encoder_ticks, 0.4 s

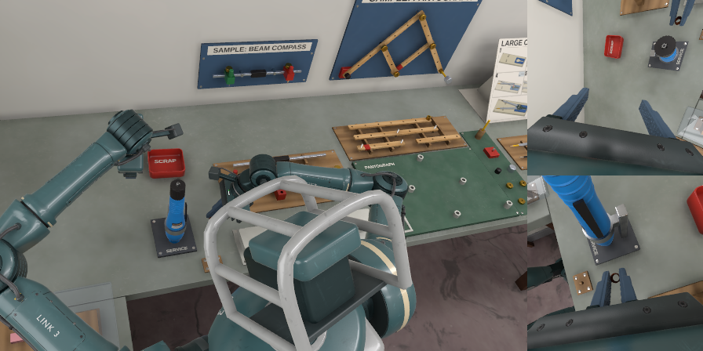R joints 70 52 -76 113 -97 64 -10, 454 -120 73, 18 45 -88, 93 -37 -1, 16. L joints 106 28 -80 95 -99 83 -44, 542 53 305, 51 -19 -84, -77 33 -55, 90. Torso joints 317. Base. Camera -164 316 1112, 49 -45 -74, -52 -84 17
2843,2637,1182,3328,945,2779,1933,16,3255,2369,1135,3131,924,2996,1543,90,317,0,0,2048

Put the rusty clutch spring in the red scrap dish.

2887,2544,1187,3203,868,2816,2096,0,3255,2368,1135,3131,924,2996,1543,90,317,0,0,2048
